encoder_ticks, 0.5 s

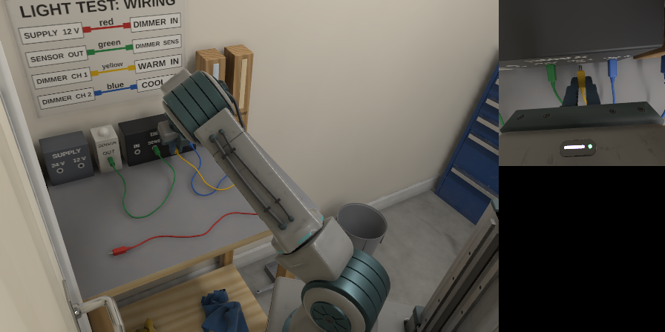R joints 23 54 -40 82 51 38 -31, 522 -502 906, 24 -28 -93, -76 -65 0, 12. Torso joints 523. Base. Camera 183 407 1616, 10 -78 -62, -98 -19 8
2314,2660,1598,2981,2624,2482,1690,12,523,0,0,2048

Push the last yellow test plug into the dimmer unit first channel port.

2331,2700,1591,2899,2614,2518,1729,0,522,0,0,2048
